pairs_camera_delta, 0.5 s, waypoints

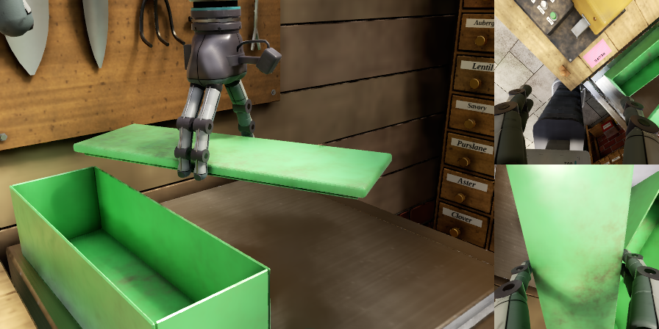R -32 -20 625, 3 94 33, -46 30 -83, 126, tips 0 -73 146, 12 70 147, -12 70 147. L -123 -53 158, 2 95 32, 13 -32 94, 126, tips 0 75 145, 12 -74 147, -12 -74 147. Camera 348, -2 -95 -33

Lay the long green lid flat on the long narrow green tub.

R: position x=-62 y=+21 z=-46 rotation rx=+0.3 ry=+13.6 rz=+5.4 grip=-15 thumb thumb_x=+0 thumb_y=+24 thumb_z=+5 index index_x=+0 index_y=-19 index_z=+4 middle middle_x=+0 middle_y=-19 middle_z=+4 | L: position x=+0 y=+0 z=-1 rotation rx=+0.1 ry=+0.0 rz=+0.0
